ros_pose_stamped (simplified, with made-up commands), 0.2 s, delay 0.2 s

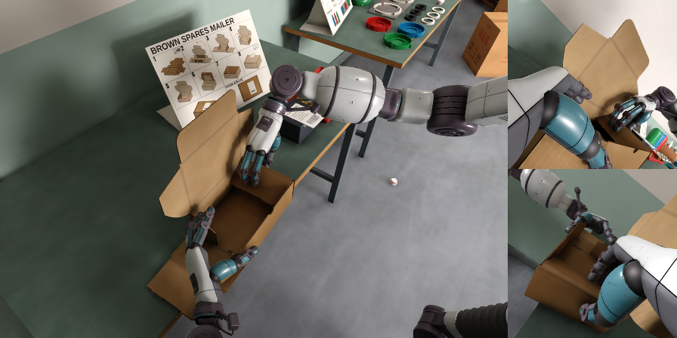R 657 -23 853, -2 22 -98, -6 97 22, 45, tips 22 27 153, 30 91 155, 5 95 154. L 596 174 855, 8 -99 -14, -95 -3 -32, 119, tips 21 10 151, 30 -128 154, 5 -131 155. Base. Camera 296 481 1540, 41 -54 -74, -80 -60 0
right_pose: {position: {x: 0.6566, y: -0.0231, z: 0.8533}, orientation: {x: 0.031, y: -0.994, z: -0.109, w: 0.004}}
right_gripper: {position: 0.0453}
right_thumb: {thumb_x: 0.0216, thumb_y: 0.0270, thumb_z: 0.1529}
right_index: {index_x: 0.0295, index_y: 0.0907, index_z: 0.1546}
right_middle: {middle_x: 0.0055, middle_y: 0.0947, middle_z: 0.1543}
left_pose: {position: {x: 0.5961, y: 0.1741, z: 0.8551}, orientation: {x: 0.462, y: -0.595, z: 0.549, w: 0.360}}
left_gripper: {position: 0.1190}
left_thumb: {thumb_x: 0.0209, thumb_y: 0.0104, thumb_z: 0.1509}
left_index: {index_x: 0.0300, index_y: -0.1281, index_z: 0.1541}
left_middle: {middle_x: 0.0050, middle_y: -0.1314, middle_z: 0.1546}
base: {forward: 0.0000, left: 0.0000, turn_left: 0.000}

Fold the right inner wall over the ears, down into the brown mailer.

right_pose: {position: {x: 0.6580, y: -0.0229, z: 0.8317}, orientation: {x: 0.031, y: -0.997, z: -0.069, w: 0.006}}
right_gripper: {position: 0.0253}
right_thumb: {thumb_x: 0.0215, thumb_y: 0.0337, thumb_z: 0.1521}
right_index: {index_x: 0.0295, index_y: 0.0870, index_z: 0.1545}
right_middle: {middle_x: 0.0055, middle_y: 0.0904, middle_z: 0.1542}
left_pose: {position: {x: 0.5971, y: 0.1741, z: 0.8441}, orientation: {x: 0.478, y: -0.579, z: 0.537, w: 0.385}}
left_gripper: {position: 0.1054}
left_thumb: {thumb_x: 0.0187, thumb_y: 0.0079, thumb_z: 0.1517}
left_index: {index_x: 0.0300, index_y: -0.1298, index_z: 0.1538}
left_middle: {middle_x: -0.0038, middle_y: -0.1204, middle_z: 0.1555}
base: {forward: -0.0001, left: 0.0000, turn_left: 0.000}
